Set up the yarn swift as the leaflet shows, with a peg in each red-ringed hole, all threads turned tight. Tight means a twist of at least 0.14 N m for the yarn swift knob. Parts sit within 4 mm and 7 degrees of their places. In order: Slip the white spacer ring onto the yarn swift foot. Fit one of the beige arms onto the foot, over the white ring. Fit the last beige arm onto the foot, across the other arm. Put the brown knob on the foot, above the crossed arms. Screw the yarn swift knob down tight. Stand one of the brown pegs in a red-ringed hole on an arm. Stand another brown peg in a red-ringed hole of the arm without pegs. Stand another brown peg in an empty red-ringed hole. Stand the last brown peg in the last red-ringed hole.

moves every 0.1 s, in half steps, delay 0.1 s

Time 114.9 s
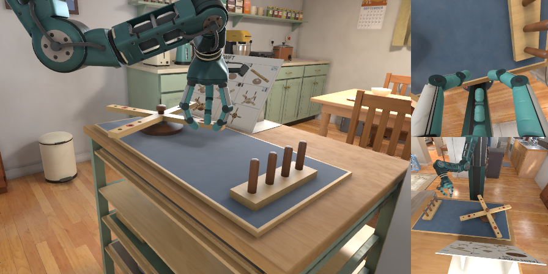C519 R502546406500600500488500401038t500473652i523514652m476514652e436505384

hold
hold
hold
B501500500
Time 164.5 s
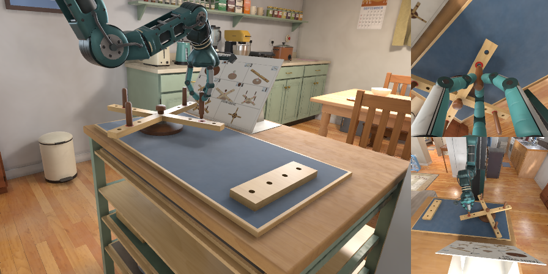C519 R498544472500600500452500412012t500485651i511506652m487508652e442506416

R500514500
R504518498
R507522496
R504526495
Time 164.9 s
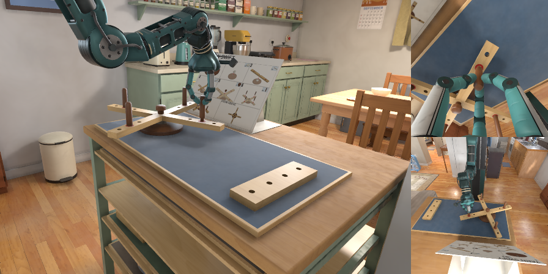C519 R499547472500600500452500412012t500485651i511506652m487507652e442506416

R503528496
R501528497
R502524499499494498500
R502518499499458498500
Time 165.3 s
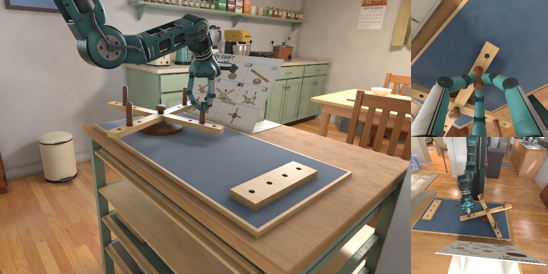C519 R499552472500600501452501412012t500485651i511506652m487507651e441506415

R501512497497418499500
R501512497498394501500
R502512499498390501500
R502512499498394501500
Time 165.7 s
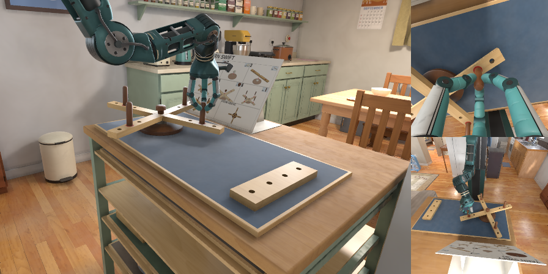C519 R500552472501600501507501400012t500485651i511506652m487507651e446504416

R500510500498404501500
R497500499498438501500
R496492500498474501500
R496488500
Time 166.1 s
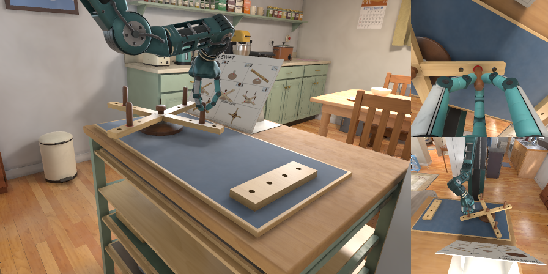C519 R499552472501600500557500418012t500485651i511506652m487507651e455499420

R496488502
R496492502
hold
hold
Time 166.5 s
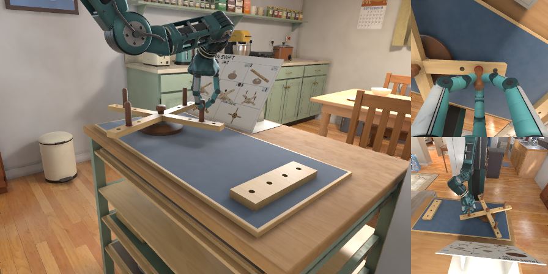C519 R499550472501600500558500418012t500485651i511506652m487507651e455499420

hold
Rt500513494i484491490m516490490
R500500500500498500500t500499500i499500500m501500500
Ri501500500m499500500
R500496500500500500500t500499500i501501500m499500500
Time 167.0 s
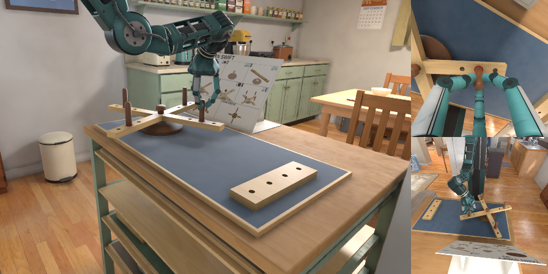C519 R499550472501600500558500419014t500484652i512507652m486508652e455499421

R500478500t500499499i501501499m499501499
R500454500500504500500t500498499i502501499m499501499
R503432501500512500500t500491500i510506500m492504500
R504422503501524502500t500485501i514508501m487507501
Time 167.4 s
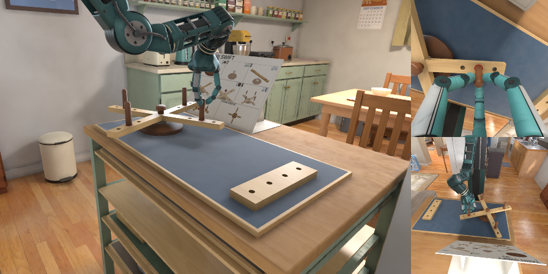C519 R499545472501600500557500418018t500481651i514508652m484509651e455498421

R505426506501532502500t500482501i517510501m484509501
R505436506500536500500t500489500
R505446506500534500500t500495500
R505458506500530500500
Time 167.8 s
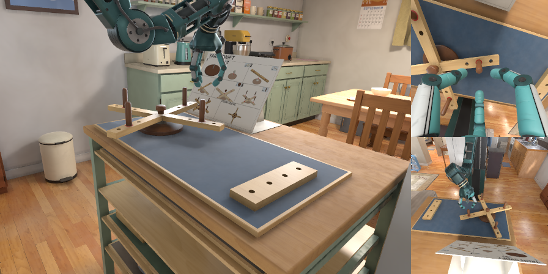C519 R500530473500600500540500408055t500463652i530518653m469518652e456497422

R505476504500518500500
R501492502
hold
hold
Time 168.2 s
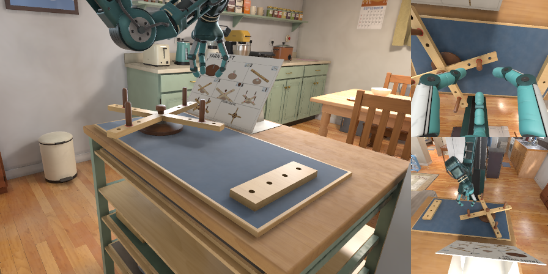C519 R500525474500600500526500404059t500462652i533519653m467519652e457497423

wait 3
R501502497
hold
R500500500
hold
hold
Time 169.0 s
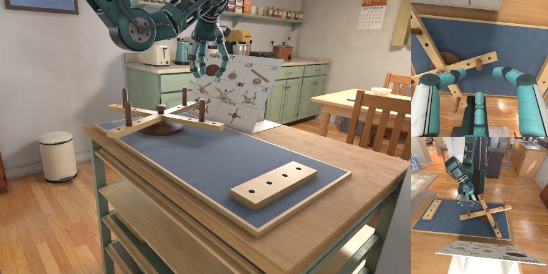C519 R501525474500600500527500404059t500462652i533519653m467519652e457497423

hold
hold
hold
hold
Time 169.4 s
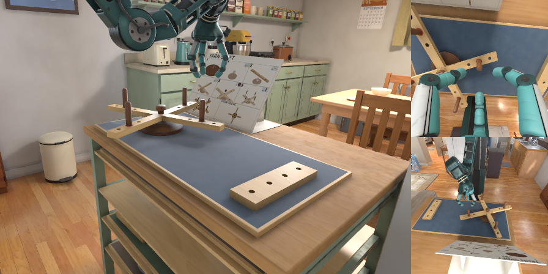C519 R500525474500600500527500404059t500462652i533519653m467519652e457497423

hold
hold
hold
hold
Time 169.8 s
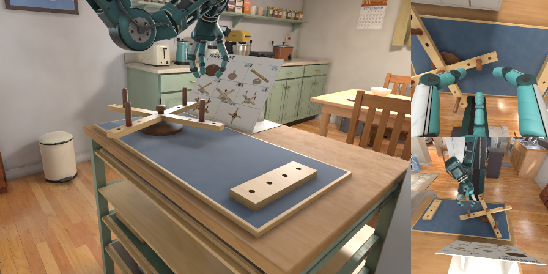C519 R500525474500600500527500404059t500462652i533519653m467519652e457497423

done
